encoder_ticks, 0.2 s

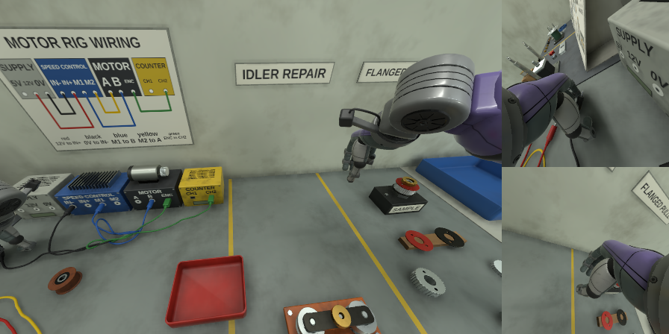R joints 152 75 -110 130 -112 90 -97, 456 -309 193, 0 0 -100, 87 -50 0, 26, tips 15 26 124, 23 67 125, 6 67 125, -10 40 66. L joints 126 62 -123 74 65 -77 114, 512 552 1, 0 0 -100, 6 -100 0, 23, tips 17 -21 106, 16 -74 107, 6 -44 73, -10 -40 65. Torso joints 398. Base. Camera 183 -16 442, 79 -15 -59, -18 -98 0
3781,2896,794,3529,770,3071,946,26,15,26,124,23,67,125,6,67,125,-10,40,66,3478,2756,644,2891,2782,1172,3350,23,17,-21,106,16,-74,107,6,-44,73,-10,-40,65,398,0,0,2048

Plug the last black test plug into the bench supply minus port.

3781,2896,795,3529,770,3071,946,26,15,26,124,23,67,125,6,68,125,-10,40,66,3478,2756,644,2891,2782,1172,3350,23,17,-21,106,16,-73,107,6,-44,74,-10,-40,65,398,0,0,2048
